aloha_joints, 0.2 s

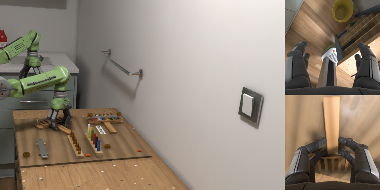R joints -21 -3 61 43 136 126 -48, 511 -33 24, 0 0 -100, -91 -42 0, 27, tips 18 -21 146, 18 22 146, -18 21 146, -18 -21 146. L joints 35 -16 83 46 118 150 -144, 422 440 125, 0 0 -100, 68 -73 0, 126, tips 18 74 147, 18 -74 147, -18 -74 147, -18 74 147. Torso joints 726. Base. Camera 226 -1740 701, 37 89 -27, 93 -36 9
[0.620, -0.279, 1.452, 0.809, 2.066, 2.615, -2.515, 1.00, 0.018, 0.074, 0.147, 0.018, -0.074, 0.147, -0.018, -0.074, 0.147, -0.018, 0.074, 0.147, -0.366, -0.053, 1.056, 0.757, 2.366, 2.194, -0.837, 0.21, 0.018, -0.021, 0.146, 0.018, 0.022, 0.146, -0.018, 0.021, 0.146, -0.018, -0.021, 0.146, 0.726, 0.000, 0.000, 0.000]

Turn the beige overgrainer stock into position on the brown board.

[0.620, -0.279, 1.452, 0.810, 2.066, 2.615, -2.515, 1.00, 0.018, 0.074, 0.147, 0.018, -0.074, 0.147, -0.018, -0.074, 0.147, -0.018, 0.074, 0.147, -0.366, -0.054, 1.058, 0.758, 2.366, 2.195, -0.838, 0.22, 0.018, -0.022, 0.146, 0.018, 0.022, 0.146, -0.018, 0.022, 0.146, -0.018, -0.021, 0.145, 0.726, 0.000, 0.000, 0.000]
